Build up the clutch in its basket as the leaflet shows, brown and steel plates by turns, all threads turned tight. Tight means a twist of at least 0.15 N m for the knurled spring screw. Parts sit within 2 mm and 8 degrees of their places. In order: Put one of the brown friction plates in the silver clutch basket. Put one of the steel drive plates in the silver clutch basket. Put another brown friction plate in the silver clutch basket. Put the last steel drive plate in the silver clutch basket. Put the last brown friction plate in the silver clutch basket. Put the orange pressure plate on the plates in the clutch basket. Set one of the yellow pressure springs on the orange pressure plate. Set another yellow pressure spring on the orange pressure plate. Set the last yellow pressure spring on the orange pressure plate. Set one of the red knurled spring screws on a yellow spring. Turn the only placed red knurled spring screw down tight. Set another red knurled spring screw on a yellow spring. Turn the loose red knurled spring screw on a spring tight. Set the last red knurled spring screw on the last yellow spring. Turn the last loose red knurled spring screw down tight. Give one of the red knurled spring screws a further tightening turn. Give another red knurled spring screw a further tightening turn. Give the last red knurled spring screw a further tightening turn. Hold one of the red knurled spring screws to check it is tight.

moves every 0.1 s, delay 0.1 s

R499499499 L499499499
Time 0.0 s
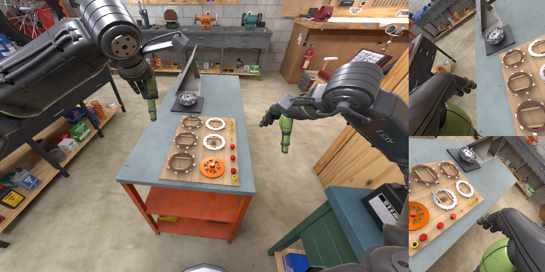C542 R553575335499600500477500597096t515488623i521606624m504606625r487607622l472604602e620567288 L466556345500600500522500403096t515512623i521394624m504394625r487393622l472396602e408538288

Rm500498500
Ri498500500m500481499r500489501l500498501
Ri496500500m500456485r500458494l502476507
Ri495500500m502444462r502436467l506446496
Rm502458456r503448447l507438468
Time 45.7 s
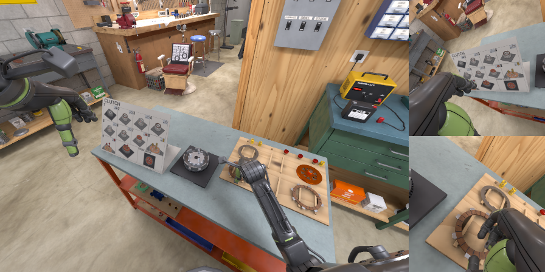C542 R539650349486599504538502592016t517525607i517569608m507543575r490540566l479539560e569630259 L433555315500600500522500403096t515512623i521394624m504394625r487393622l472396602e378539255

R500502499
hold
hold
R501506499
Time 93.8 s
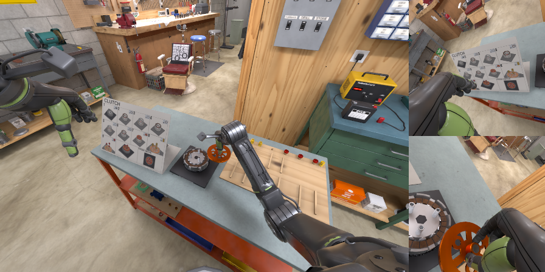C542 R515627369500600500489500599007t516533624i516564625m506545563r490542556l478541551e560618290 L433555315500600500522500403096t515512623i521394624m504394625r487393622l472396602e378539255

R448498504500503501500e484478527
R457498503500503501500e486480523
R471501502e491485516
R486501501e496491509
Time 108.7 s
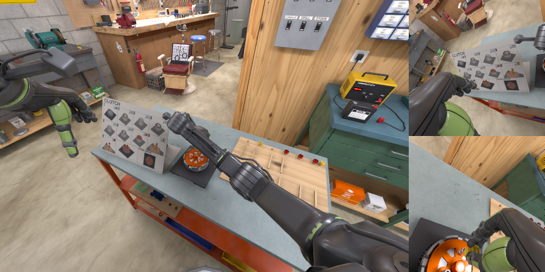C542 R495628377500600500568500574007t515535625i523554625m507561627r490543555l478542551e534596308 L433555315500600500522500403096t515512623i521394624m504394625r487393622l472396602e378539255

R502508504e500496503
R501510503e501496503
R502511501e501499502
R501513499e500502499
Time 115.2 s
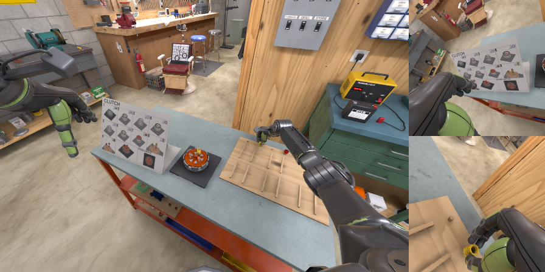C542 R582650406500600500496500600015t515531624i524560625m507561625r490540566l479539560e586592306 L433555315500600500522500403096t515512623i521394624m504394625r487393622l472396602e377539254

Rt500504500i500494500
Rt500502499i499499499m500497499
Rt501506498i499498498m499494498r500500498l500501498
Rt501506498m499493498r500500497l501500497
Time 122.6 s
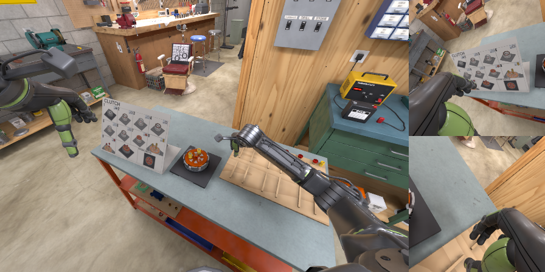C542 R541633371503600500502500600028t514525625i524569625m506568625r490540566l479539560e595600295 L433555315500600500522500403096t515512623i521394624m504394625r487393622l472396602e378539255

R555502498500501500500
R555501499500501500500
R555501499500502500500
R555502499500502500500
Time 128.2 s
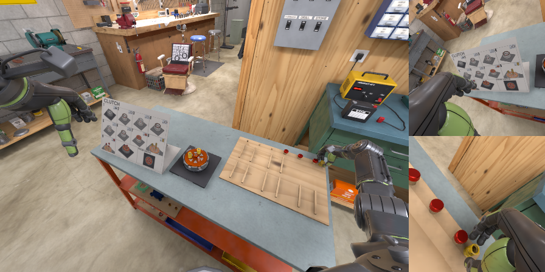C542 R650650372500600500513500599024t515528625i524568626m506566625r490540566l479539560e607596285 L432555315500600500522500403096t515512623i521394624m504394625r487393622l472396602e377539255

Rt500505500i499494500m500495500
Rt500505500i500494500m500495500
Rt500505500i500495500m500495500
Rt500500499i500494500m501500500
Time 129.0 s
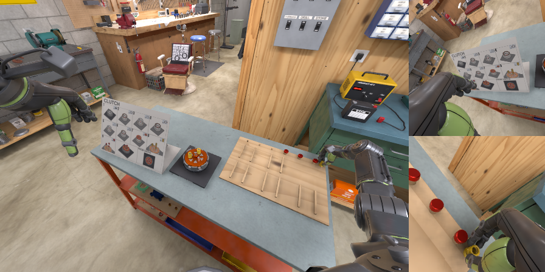C542 R650650372500600500513500599012t515532625i524557625m506561625r490540566l479539560e607596285 L432555315500600500522500403096t515512623i521394624m504394625r487393622l472396602e377539255

Ri499498499
R499497499i499497499r500500497
R499488499i499496499r500500497l501500497
R500478499m500494498
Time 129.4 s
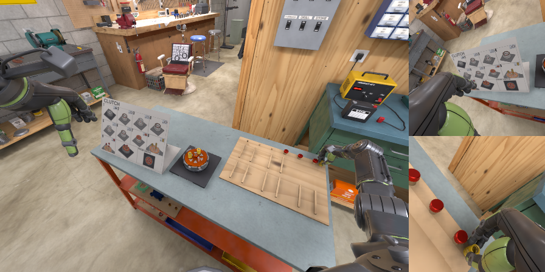C542 R650650372500600500513500599010t516534624i524558625m506561625r490540563l479539557e608596285 L432555315500600500522500403096t515512623i521394624m504394625r487393622l472396602e377539255

R500472499r500500497
R500471499r500500497l500500498
R500467500500498500500m499493497l500500498
R497463500500496500500t500511497r500501497
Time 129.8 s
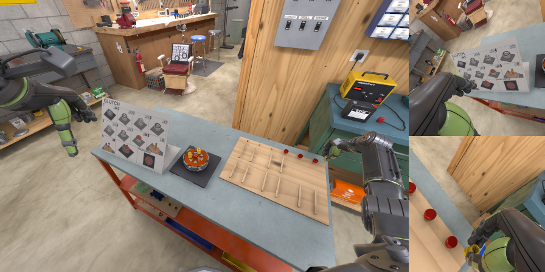C542 R650639372500600500513500599010t516534624i524558625m507561626r490540559l479539554e610595283 L432555315500600500522500403096t515512623i521394624m504394625r487393622l472396602e377539255

R484465499500493500500l500501498
R469472498501491501500
R456484497501490501500t500512496i499495498m500492497r499501499e494515491
R448494497500491501500l500501499
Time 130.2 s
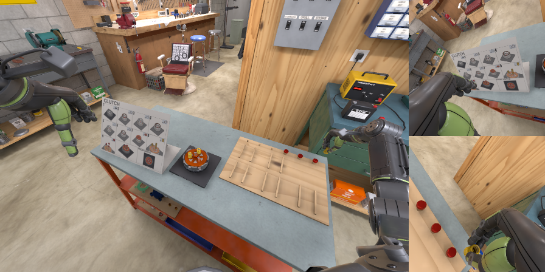C542 R641626372500600501502499600010t516535625i523558625m506561626r490541557l479540552e612593281 L432555315500600500522500403096t515512623i521394624m504394625r487393622l472396602e377539255

R444498497500491500500r500502499
R444499497500491500500
R444498497500491501500
R445498497500491501500
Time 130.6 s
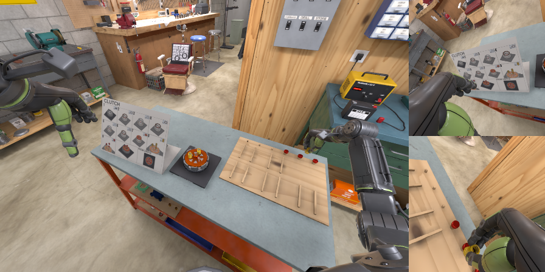C542 R618626371501600500488500599010t516535624i523558625m506561626r490542556l478541551e608602277 L432556315500600500522500403096t515512623i521394624m504394625r487393622l472396602e377539255

R444498498500491501500
R444498498500491501500
R444498497500491501500
R444498497500491501500
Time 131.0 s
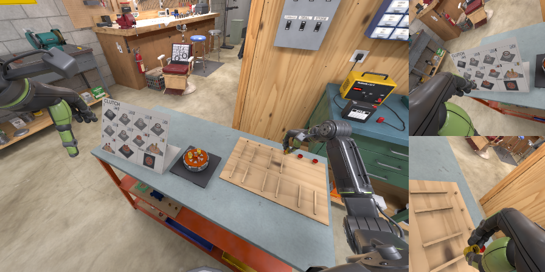C542 R594626370500600500475500597010t516535624i523558625m506561626r490543556l478541551e603607277 L433555315500600500522500403096t515512623i521394624m504394625r487393622l472396602e377539255

R444498498500491500500
R444498498500491500500
R444499497500490501500e478509511
R444499497500490501500
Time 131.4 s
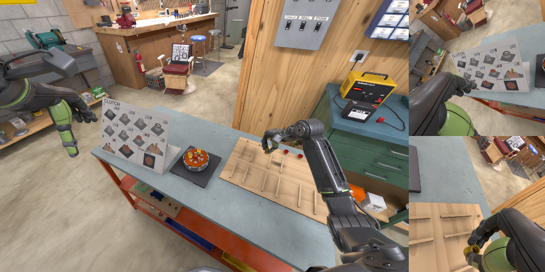C542 R570626369500600500462500592010t516535624i523558625m506561626r490543556l478541551e596611280 L433555315500600500522500403096t515512623i521394624m504394625r487393622l472396602e377539255

R444498498500491501500
R444498497500491500500
R444499497500491500500
R445498497501491501500
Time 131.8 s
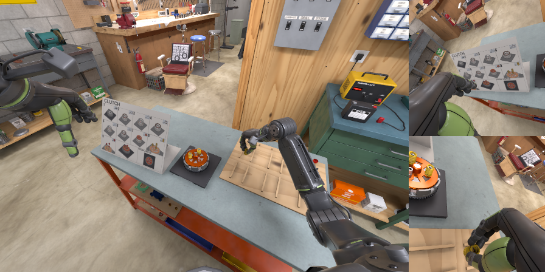C542 R546626368501600500449501586010t516535624i523558625m506561626r490543556l478541551e587613285 L433556315500600500522500403096t515512623i521394624m504394625r487393622l472396602e378539255

R445498497501491501500
R445499497500491500500t499512497i500496499m499491496r499501500l500501500
R444499497500491500500
R445499497500491501500
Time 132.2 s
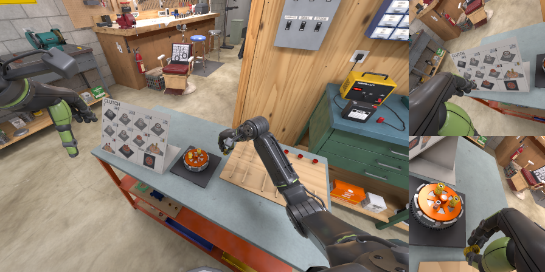C542 R523626367501600500438500579009t515535625i524557625m506561626r490543556l478541551e575614291 L433556315500600500522500403096t515512623i521394624m504394625r487393622l472396602e378539255

R446499496500491501500
R449499497500491501500
R461500497501493501500
R476502498501496500500
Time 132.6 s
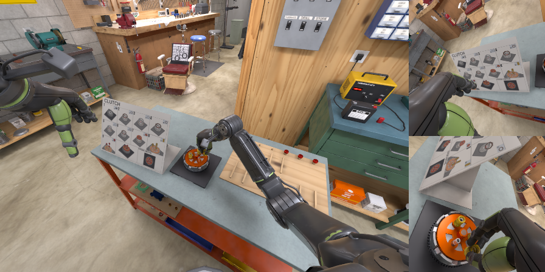C542 R500626366500600500428500570009t515535625i524556625m505561626r490543556l478542551e562613297 L433556315500600500522500403096t515512623i521394624m504394625r487393622l472396602e378539255

R490502498500498500500
R498499499
hold
hold
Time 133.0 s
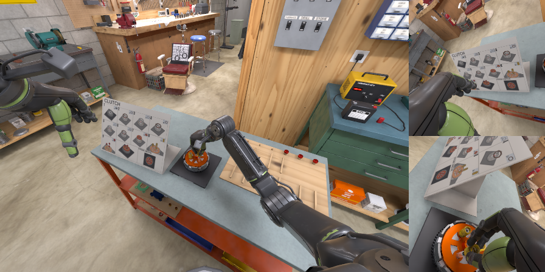C542 R496627365500600500426500568009t515535625i524556625m505561626r490543556l478542551e558612298 L433556315500600500522500403096t515512623i521394624m504394625r487393622l472396602e378539255

hold
hold
R502500500
Ri499499499m500490495
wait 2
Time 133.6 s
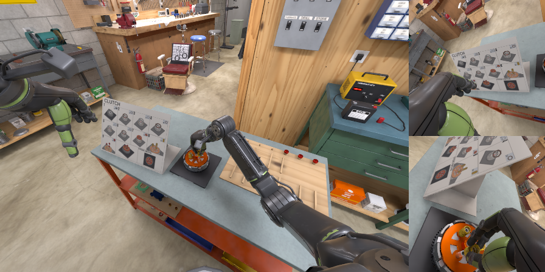C542 R496627366500600500427500568009t515535625i524557625m505561625r490543556l478542551e558612298 L433556315500600500522500403096t515512623i521394624m504394625r487393622l472396602e378539255

R500505498499500500500
R499511497498500500500e505499502
R499513497498500500500e507499501
R501512499
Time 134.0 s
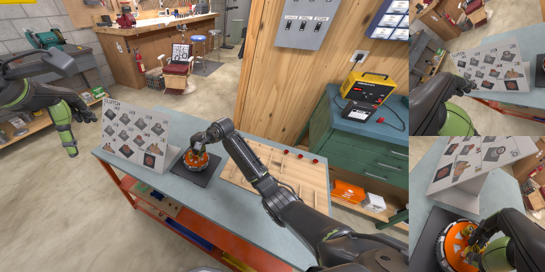C542 R496631365500600498427502568009t515535625i524557625m505561625r490543556l478542551e559612298 L433555315500600500522500403096t515512623i521394624m504394625r487393622l472396602e378539255

R501513499
R501512499
R501507499
Rt498512496m501491496
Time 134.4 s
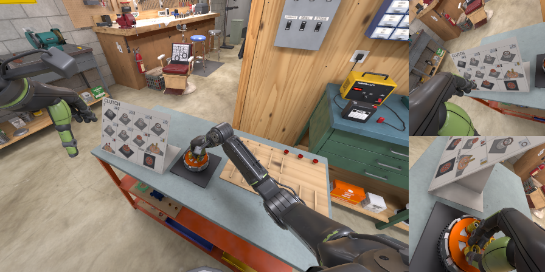C542 R496636365500600497427502568009t515535625i524557625m505561625r490543556l478542551e560613296 L433555315500600500522500403096t515512623i521394624m504394625r487393622l472396602e378539255

hold
hold
Rt499506498i500499500m499495498
Rt501500500i500499500m499499500
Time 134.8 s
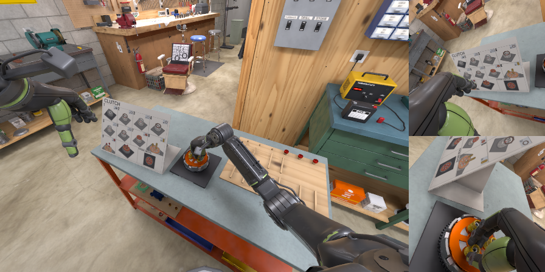C542 R496636365500600497427502568009t515535625i524557625m507561625r490543556l478542551e560613296 L433555315500600500522500403096t515512623i521394624m504394625r487393622l472396602e378539255

Rt501498500i500502500m499502500
Rt500496500i500505500m500504500
Rt500489499i501512500m500510499r500499502l500499501
Rt500489499i500512500m500511499r500498506l501497503
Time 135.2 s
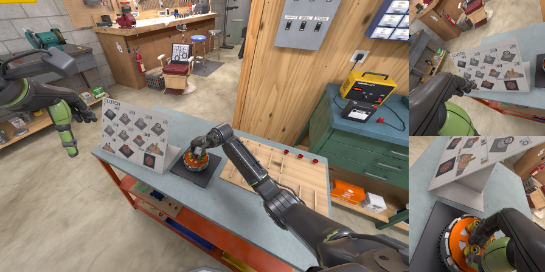C542 R496636365500600497427502568016t515532625i524560625m506564625r490543556l478542551e560613296 L433555315500600500522500403096t515512623i521394624m504394625r487393622l472396602e378539255

Rt500492500i500508501m500505500r500499504l500499504
Rt500498500r500497504l500499503
R504493500500501500500r500498504l500501504
R509483501500504500500t500501500r500499505l501499504
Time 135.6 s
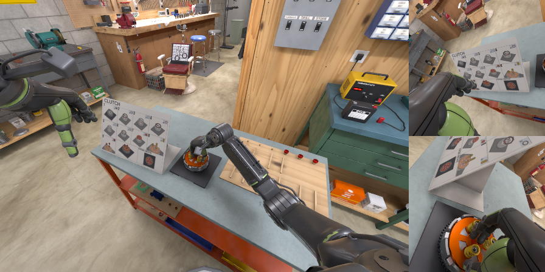C542 R496636365500600497427502568033t515523624i524570626m506571625r490540562l478540555e560613296 L433555315500600500522500403096t515512623i521394624m504394625r487393622l472396602e378539255

R522482504500506500500l501499504
R539491507500508500500
R551500509500508500500
R555503510501508500500
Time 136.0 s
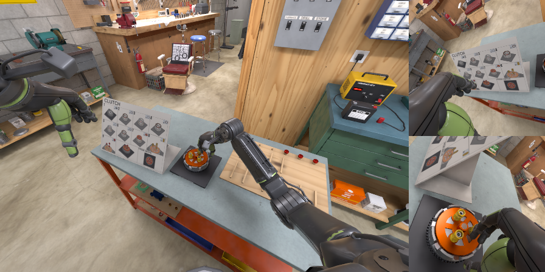C542 R508631368500600498434502575032t515523625i524570626m506571625r490540566l479539559e565613297 L433555315500600500522500403096t515512623i521394624m504394625r487393622l472396602e378539255

R555504511501508500500
R554504511500508500500
R553504510500508500500
R553503510500509499500
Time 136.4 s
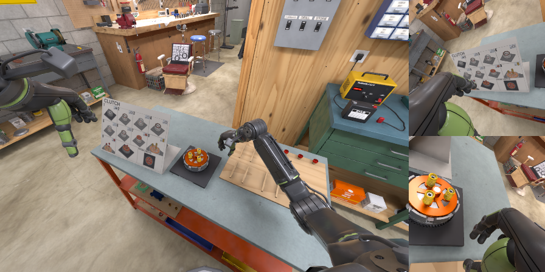C542 R530633373499600498443501582032t515523625i524570626m506571625r490540566l479539559e578612293 L433555315500600500522500403096t515512623i521394624m504394625r487393622l472396602e378539255

R553503510500509499500
R554504510500508499500
R553504510501508500500
R553504510501508500500
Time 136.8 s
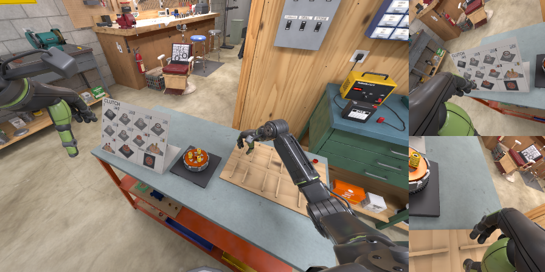C542 R553635378500600498454501589032t515523625i524570626m506571625r490540566l479539559e587610289 L433555315500600500522500403096t515512623i521394624m504394625r487393622l472396602e378539255

R553504510500508499500
R553503510500508499500
R552503510501508499500
R552504509501508499500
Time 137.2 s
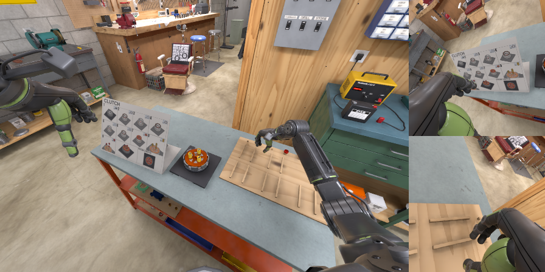C542 R576637383499600499465501594032t515523625i524570626m506571625r490540566l479539559e595606288 L433555315500600500522500403096t515512623i521394624m504394625r487393622l472396602e377539255

R552503510500508499500
R553503510500509499500
R551504509501509500500
R549506509501508499500
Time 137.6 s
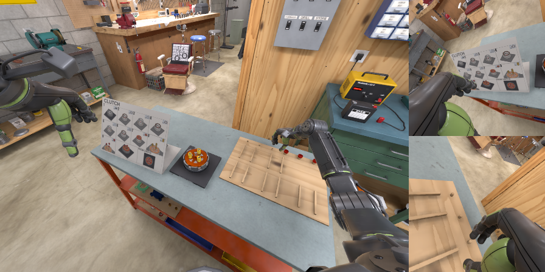C542 R598639388500600499477501597032t515523625i524570626m506571625r490540566l479539559e599601290 L433555315500600500522500403096t515512623i521394624m504394625r487393622l472396602e377539255

R538509507500507499500
R521514503500505499500
R507513500501503499500
hold
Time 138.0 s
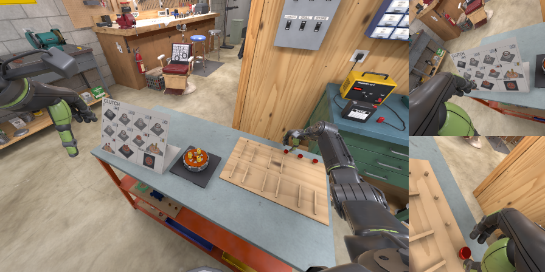C542 R612644390500600500486500599032t515523625i524570626m506571625r490540566l479539559e599597294 L433555315500600500522500403096t515512623i521394624m504394625r487393622l472396602e377539255

R499500499
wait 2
R499498499
hold
R498497499
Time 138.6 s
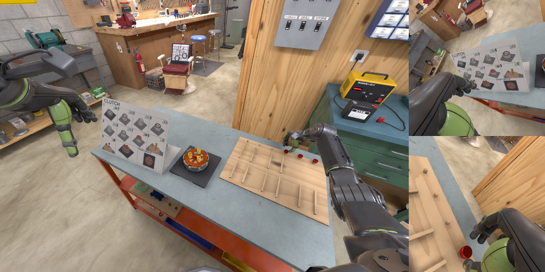C542 R613645391500600500487500599032t515523625i524570626m506571625r490540566l479539559e599597294 L433555315500600500522500403096t515512623i521394624m504394625r487393622l472396602e377539255

hold
hold
R499498498
hold
R499499499
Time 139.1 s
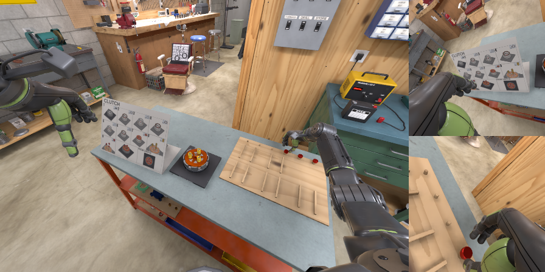C542 R612644391500600500487500599032t515523625i524570626m506571625r490540566l479539559e599597293 L433555315500600500522500403096t515512623i521394624m504394625r487393622l472396602e377539255

R500505498
R500512497
R500514496
R499511497
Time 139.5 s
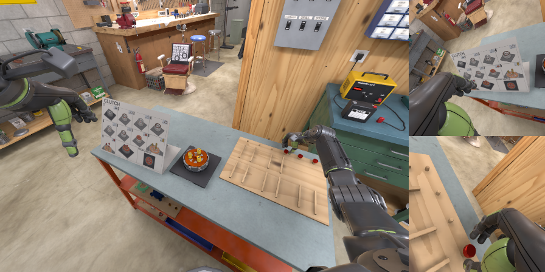C542 R612648390500600500487500599032t515523625i524570626m506571625r490540566l479539559e598598293 L433555315500600500522500403096t515512623i521394624m504394625r487393622l472396602e377539255

R500506498
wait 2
R499498499
Rt500505500i500494500m501496500
Rm501495500
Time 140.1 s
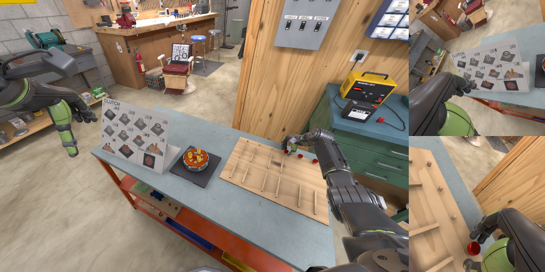C542 R612651390500600501487500599032t515523625i524570626m506571625r490540566l479539559e597599293 L433555315500600500522500403096t515512623i521394624m504394625r487393622l472396602e377539255

Rt500505500i500494500
Rt500505500i500494500m500495500
Rt500504500i500494500m500495500
Rt499504500i500493500m500495500
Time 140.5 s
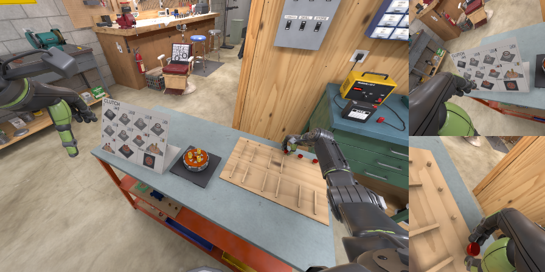C542 R612651390500600501487500599021t516529625i524563626m507566625r490540566l479539559e597599293 L433555315500600500522500403096t515512623i521394624m504394625r487393622l472396602e377539255

Rt499505500i499499499m500501500
Rt500504499i499496499m499498499
Rt501508497i499495498m499496498r500500498l500501498
Rt502511496i499492497m499493497r500500497l501500497
